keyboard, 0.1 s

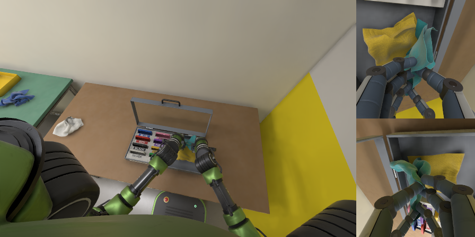R 99 817 323, -15 91 39, -16 37 -92, 0, tips 0 3 143, 12 17 145, -12 9 150. L 28 815 338, 29 91 30, 18 -36 91, 0, tips 0 5 144, 12 -6 144, -12 -5 148. Base. Camera 1775, 0 85 53, 100 0 0

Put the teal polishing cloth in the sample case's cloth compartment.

R> a1 f5 s5 L> a1 f6 s4
